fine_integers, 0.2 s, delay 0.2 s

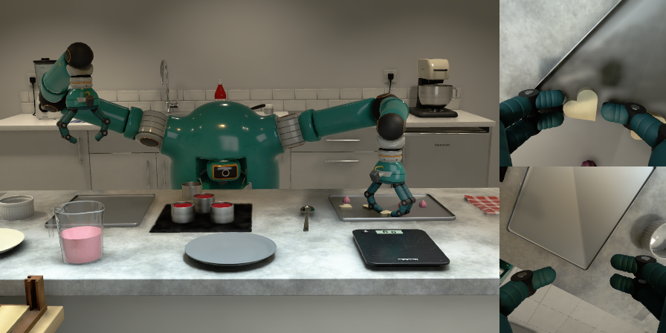R 398 -362 191, 1 1 -100, 57 -82 0, 55, tips 0 -36 135, 12 36 135, -12 36 135. L 521 463 4, 1 0 -100, -71 -70 0, 35, tips 0 26 129, 12 -26 130, -12 -26 130. Base. Camera 2003 127 448, -98 -2 -21, -2 100 -1
39832,-36243,19055,-29945,-9391,-102,5473,0,-3620,13455,1152,3564,13501,-1151,3563,13491,52122,46267,448,-28971,12111,-127,3510,0,2640,12906,1151,-2552,13038,-1152,-2608,13031,0,0,0

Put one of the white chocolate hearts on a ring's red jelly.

39829,-36247,19054,-29945,-9391,-102,5468,0,-3628,13452,1152,3554,13511,-1152,3553,13501,52115,46281,464,-28969,12114,-139,2265,0,2258,12929,1152,-1636,13035,-1152,-2008,13048,-21,-3,0
